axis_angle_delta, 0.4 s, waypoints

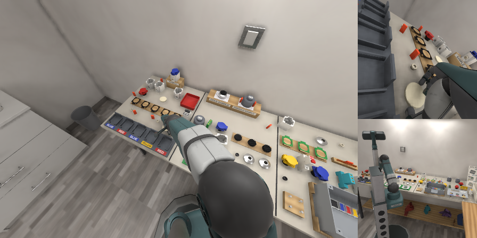R -24 627 3, 0 0 -100, -11 99 0, 36, tips 15 12 112, 15 82 113, 6 44 74. Base. Head 76 55. Camera -43 244 633, 14 56 -82, 97 -24 0

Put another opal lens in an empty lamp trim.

position: 0.0 0.0 -0.8; rotation: -0.01 0.77 -0.64 0.6; gripper: 2.8; thumb: 0.1 0.5 -0.5; index: 0.1 -0.5 -0.5; middle: 0.0 0.0 -0.1
base: 0.0 0.0 0.0
head: -0.6 -0.1
